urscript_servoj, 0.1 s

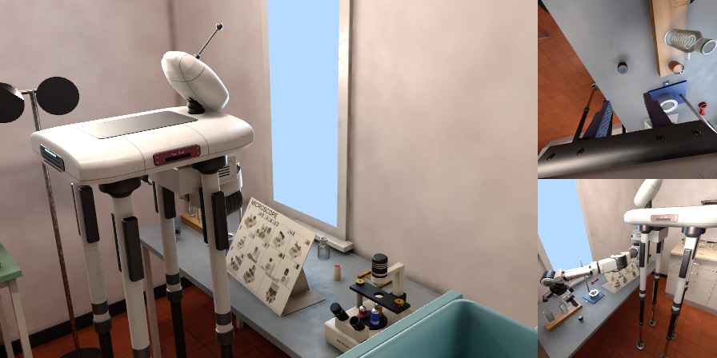R joints -106 96 98 56 70 99 -34, 372 592 197, -1 -28 -96, 100 -10 2, 55. Torso joints 673. Base. Camera -629 -1374 1026, 58 75 -33, 78 -62 -3
servoj([-1.8558, 1.6820, 1.7190, 0.9856, 1.2232, 1.7308, -0.5961])
rq_move(128)
set_torso([0.673])
set_base([0.000, 0.000, 0.0000])

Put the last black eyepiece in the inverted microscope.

servoj([-1.8429, 1.6003, 1.7660, 0.9661, 1.2585, 1.6600, -0.6317])
set_base([0.000, 0.000, -0.0001])
